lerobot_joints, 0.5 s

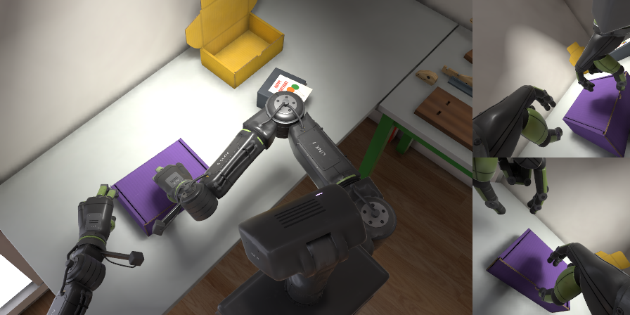R joints 93 13 -93 116 44 -102 94, 453 13 126, 21 -14 -97, 98 5 20, 54, tips 15 12 124, 24 80 125, 6 82 125, -10 40 66, -21 39 60. L joints 91 72 -98 126 37 -21 52, 490 159 168, 45 -34 -83, -65 51 -56, 43, tips 14 -18 124, 24 -75 126, 6 -76 125, -10 -40 66, -21 -39 60. Torso joints 282. Base. Camera -94 256 1234, 40 -34 -85, -64 -77 0
{"right_j1.pos": 92.7, "right_j2.pos": 12.9, "right_j3.pos": -93.0, "right_j4.pos": 115.6, "right_j5.pos": 43.9, "right_j6.pos": -101.8, "right_j7.pos": 94.1, "right_grip.pos": 56, "right_thumb_x.pos": 15.2, "right_thumb_y.pos": 12.1, "right_thumb_z.pos": 124.5, "right_index_x.pos": 24.1, "right_index_y.pos": 80.0, "right_index_z.pos": 125.4, "right_middle_x.pos": 6.2, "right_middle_y.pos": 81.6, "right_middle_z.pos": 125.2, "right_ring_x.pos": -9.6, "right_ring_y.pos": 40.3, "right_ring_z.pos": 65.7, "right_little_x.pos": -21.2, "right_little_y.pos": 39.0, "right_little_z.pos": 59.5, "left_j1.pos": 91.4, "left_j2.pos": 72.0, "left_j3.pos": -97.6, "left_j4.pos": 126.3, "left_j5.pos": 37.4, "left_j6.pos": -21.3, "left_j7.pos": 52.3, "left_grip.pos": 45, "left_thumb_x.pos": 14.5, "left_thumb_y.pos": -17.7, "left_thumb_z.pos": 124.3, "left_index_x.pos": 24.1, "left_index_y.pos": -75.3, "left_index_z.pos": 125.5, "left_middle_x.pos": 6.1, "left_middle_y.pos": -76.1, "left_middle_z.pos": 125.2, "left_ring_x.pos": -9.7, "left_ring_y.pos": -39.9, "left_ring_z.pos": 66.4, "left_little_x.pos": -21.4, "left_little_y.pos": -39.0, "left_little_z.pos": 59.7, "t1.pos": 281.5, "forward.pos": 0.0, "left.pos": 0.0, "turn_left.pos": 0.0}

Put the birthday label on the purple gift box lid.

{"right_j1.pos": 94.9, "right_j2.pos": 13.0, "right_j3.pos": -90.7, "right_j4.pos": 115.3, "right_j5.pos": 46.9, "right_j6.pos": -102.7, "right_j7.pos": 92.6, "right_grip.pos": 56, "right_thumb_x.pos": 15.5, "right_thumb_y.pos": 12.2, "right_thumb_z.pos": 124.4, "right_index_x.pos": 23.9, "right_index_y.pos": 80.2, "right_index_z.pos": 125.0, "right_middle_x.pos": 6.2, "right_middle_y.pos": 81.1, "right_middle_z.pos": 125.8, "right_ring_x.pos": -9.6, "right_ring_y.pos": 40.3, "right_ring_z.pos": 65.5, "right_little_x.pos": -20.9, "right_little_y.pos": 38.9, "right_little_z.pos": 59.6, "left_j1.pos": 93.9, "left_j2.pos": 72.0, "left_j3.pos": -98.4, "left_j4.pos": 126.3, "left_j5.pos": 40.9, "left_j6.pos": -21.7, "left_j7.pos": 50.2, "left_grip.pos": 45, "left_thumb_x.pos": 14.5, "left_thumb_y.pos": -17.6, "left_thumb_z.pos": 125.0, "left_index_x.pos": 24.2, "left_index_y.pos": -75.2, "left_index_z.pos": 125.3, "left_middle_x.pos": 6.1, "left_middle_y.pos": -76.1, "left_middle_z.pos": 125.1, "left_ring_x.pos": -9.7, "left_ring_y.pos": -39.8, "left_ring_z.pos": 66.4, "left_little_x.pos": -21.0, "left_little_y.pos": -39.1, "left_little_z.pos": 58.9, "t1.pos": 282.2, "forward.pos": 0.0, "left.pos": -0.1, "turn_left.pos": 0.0}
